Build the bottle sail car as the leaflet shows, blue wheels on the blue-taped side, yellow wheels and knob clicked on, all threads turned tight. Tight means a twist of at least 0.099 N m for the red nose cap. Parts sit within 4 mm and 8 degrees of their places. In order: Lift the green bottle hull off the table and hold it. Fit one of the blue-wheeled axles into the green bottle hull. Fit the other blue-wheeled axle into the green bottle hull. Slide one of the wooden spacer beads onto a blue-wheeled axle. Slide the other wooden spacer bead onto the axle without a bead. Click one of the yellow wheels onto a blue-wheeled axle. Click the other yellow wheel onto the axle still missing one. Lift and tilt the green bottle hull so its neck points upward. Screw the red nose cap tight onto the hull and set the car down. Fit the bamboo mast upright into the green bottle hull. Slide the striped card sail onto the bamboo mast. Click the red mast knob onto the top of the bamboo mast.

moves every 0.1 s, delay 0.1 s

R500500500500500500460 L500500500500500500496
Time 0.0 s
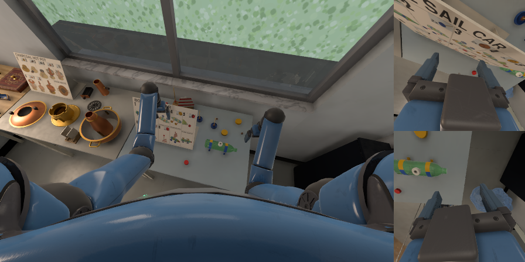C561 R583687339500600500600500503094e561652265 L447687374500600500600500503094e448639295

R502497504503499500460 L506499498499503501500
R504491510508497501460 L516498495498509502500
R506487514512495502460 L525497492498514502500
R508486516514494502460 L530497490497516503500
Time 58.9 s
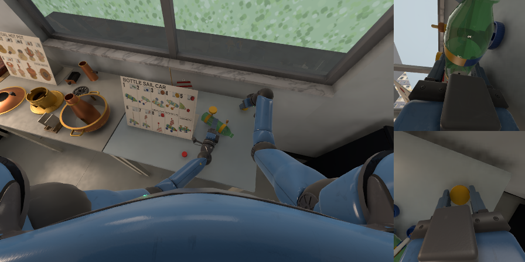C561 R578692402488590542596500528047e568637300 L529687367529504596497600496061e461651259

R475470472
R472472470
R471473469
R470475468
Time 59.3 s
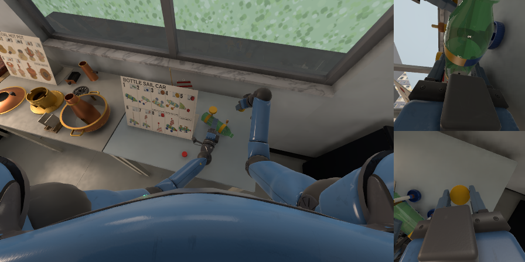C561 R567679389488590542596500528047e563644289 L529687367529504596497600496061e461651259

R469477467
R469480466
R470483468
R474486472
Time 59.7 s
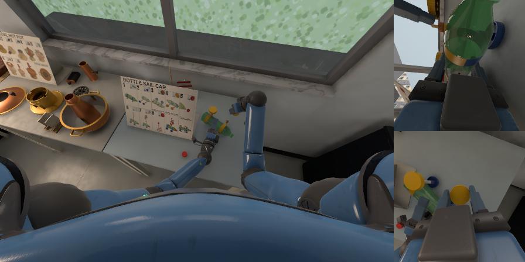C561 R554669375488590542596500528047e558648278 L529687367529504596497600496061e461651259

R478489476
R483492482
R488495488
R494497494
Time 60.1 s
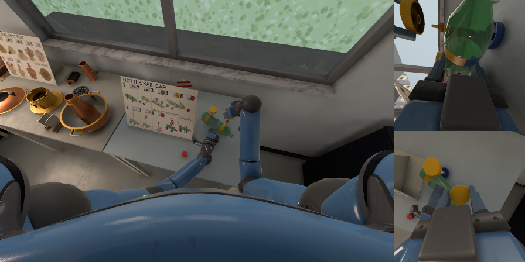C561 R545665365488590542596500528047e556650271 L529687367529504596497600496061e461651259

R498499498
hold
hold
R499508500
R499515500
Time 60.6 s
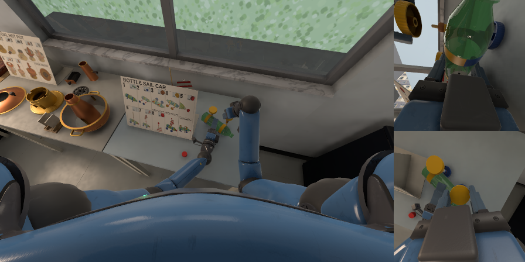C561 R544664364488590542596500528047e556651270 L529687367529505596497600496061e461651259

R500516499
R500512499
R500510500
R500509500
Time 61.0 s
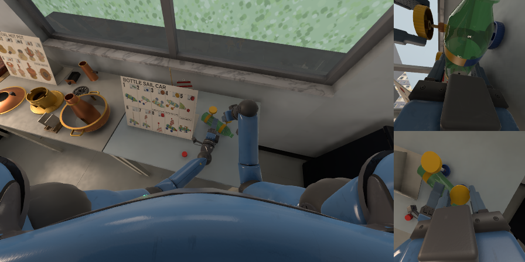C561 R544670364488590542596500528047e556651267 L529687367529505596497600496061e461651259

R500507500
R500506500
R500506500
R500509500
